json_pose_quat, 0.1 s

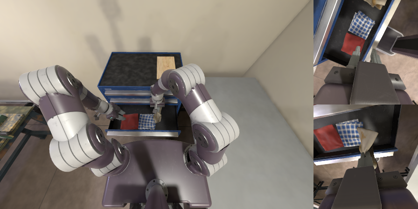R 394 -3 894, 0 0 -100, 2 -100 0, 3. L 332 232 917, 13 -40 -91, -96 -27 -2, 34. Base. Head 0 57. Camera 12 1 1561, 54 0 -84, 0 -100 0
{"right": {"position": [0.394, -0.003, 0.894], "rotation": [0.001, 1.000, 0.010, -0.001], "gripper": 0.003}, "left": {"position": [0.332, 0.232, 0.917], "rotation": [0.125, 0.777, -0.592, 0.177], "gripper": 0.034}, "base": [0.000, 0.000, 0.000], "head": [0.000, 1.000]}

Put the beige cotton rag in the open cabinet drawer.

{"right": {"position": [0.393, -0.008, 0.894], "rotation": [0.002, 0.998, 0.058, -0.002], "gripper": 0.000}, "left": {"position": [0.331, 0.234, 0.917]}}
